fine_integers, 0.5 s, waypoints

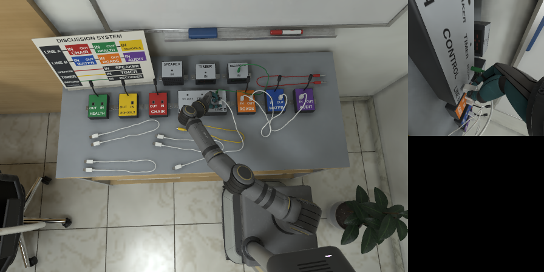R 543 262 77, -5 -74 -67, 100 -6 -1, 4, tips 12 28 104, 14 51 105, 5 38 53. Base. Camera 113 365 1280, 23 -2 -97, -4 -100 2
54346,26210,7715,17853,16862,-8004,375,1221,2815,10444,1361,5107,10528,542,3794,5311,0,0,0

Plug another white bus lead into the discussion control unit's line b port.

54186,26054,7211,17514,17092,-7873,0,1665,4407,9941,1598,3554,9965,539,3797,5354,-1,-19,1
